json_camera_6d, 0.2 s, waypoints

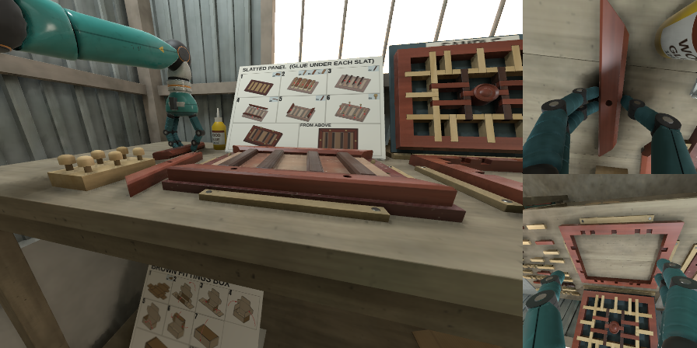R 428 -128 51, 24 83 51, -95 9 30, 126, tips 0 -75 146, 12 74 147, -12 74 147. L -227 -84 527, -2 95 31, 98 8 -17, 27, tips 0 23 145, 12 -21 147, -12 -21 146. Base. Head 14 17. Camera 95, 0 -96 -30
{"right": {"position": [0.428, -0.128, 0.051], "rotation": [-0.203, 0.554, -0.807, -0.950, 0.087, 0.299], "gripper": 0.126, "thumb": [0.000, -0.075, 0.146], "index": [0.012, 0.074, 0.147], "middle": [-0.012, 0.074, 0.147]}, "left": {"position": [-0.227, -0.084, 0.527], "rotation": [0.188, -0.297, 0.936, 0.982, 0.076, -0.173], "gripper": 0.027, "thumb": [0.000, 0.023, 0.145], "index": [0.012, -0.021, 0.147], "middle": [-0.012, -0.021, 0.146]}, "base": [0.000, 0.000, 0.000], "head": [0.248, 0.300]}

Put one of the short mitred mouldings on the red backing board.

{"right": {"position": [0.428, -0.129, 0.051], "rotation": [-0.205, 0.555, -0.806, -0.951, 0.081, 0.298], "gripper": 0.126, "thumb": [0.000, -0.075, 0.146], "index": [0.012, 0.074, 0.147], "middle": [-0.012, 0.074, 0.147]}, "left": {"position": [-0.227, -0.096, 0.523], "rotation": [0.188, -0.297, 0.936, 0.982, 0.077, -0.173], "gripper": 0.012, "thumb": [0.000, 0.002, 0.137], "index": [0.012, -0.005, 0.141], "middle": [-0.012, -0.004, 0.140]}, "base": [0.000, 0.000, 0.000], "head": [0.256, 0.299]}
